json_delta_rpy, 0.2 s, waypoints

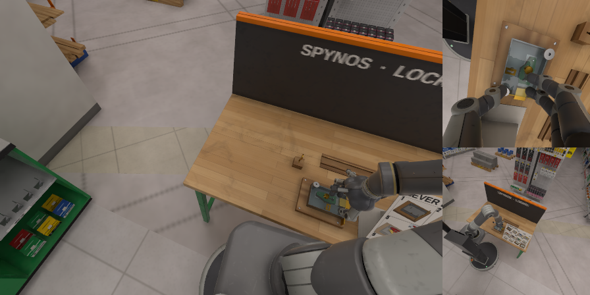R 382 -189 954, 10 2 -100, 99 12 10, 36, tips 0 -31 175, 30 29 178, 0 29 178, -30 125 157. Base. Head 17 58. Camera 7 177 1735, 51 16 -84, 29 -96 0

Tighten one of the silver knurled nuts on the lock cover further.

{"arm": {"position": {"x": -14.5, "y": -21.9, "z": -3.7}, "rotation": {"roll": -6.4, "pitch": -0.4, "yaw": 40.7}, "thumb": {"thumb_x": 0.0, "thumb_y": 0.2, "thumb_z": 0.0}, "index": {"index_x": 0.0, "index_y": -0.1, "index_z": 0.4}, "middle": {"middle_x": 0.0, "middle_y": 0.7, "middle_z": 0.1}, "ring": {"ring_x": 0.0, "ring_y": -0.9, "ring_z": 0.9}}}
